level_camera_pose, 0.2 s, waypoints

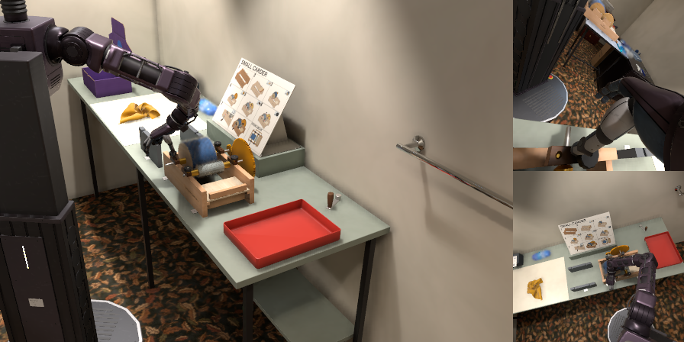R -343 827 1702, -8 100 -1, -99 -8 -9, 78, tips 18 -11 102, 20 79 105, 6 79 105, -8 34 55, -18 33 50. Base. Camera 963, 1 47 88, 100 -1 0
R414707675492600499401492491078t500500500i500500500m500500500r500500500l500500500 B500500500

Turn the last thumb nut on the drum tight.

R414707681491600499401491491069t497510501m500501500
